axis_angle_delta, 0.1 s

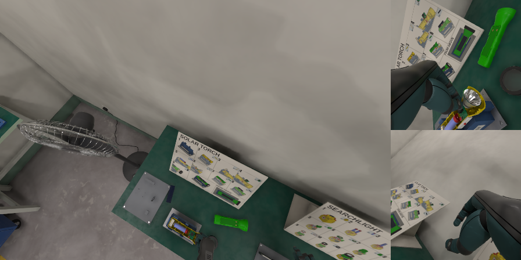R 55 -399 999, 72 27 -64, 57 30 76, 17, tips 15 24 124, 15 69 125, 6 44 75, -10 40 66. L 45 -23 913, 20 47 -86, -93 38 -1, 0, tips 15 -41 124, 17 -52 126, 7 -44 68, -10 -41 60. Base. Head 6 69. Camera 216 6 1790, 36 4 -93, 10 -99 0

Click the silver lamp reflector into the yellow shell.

right position: 0.0 0.0 0.0; thumb: 0.0 0.0 0.0; index: 0.0 0.0 0.0; middle: 0.0 0.0 0.0; ring: 0.0 0.0 0.0
left position: 0.0 0.0 -0.3; rotation: 0.36 0.63 -0.68 0.1; thumb: 0.0 -0.4 -0.2; index: 0.1 0.4 -0.1; middle: 0.0 0.0 0.1; ring: 0.0 0.0 0.1
base: 0.0 0.0 0.0
head: -0.1 0.0
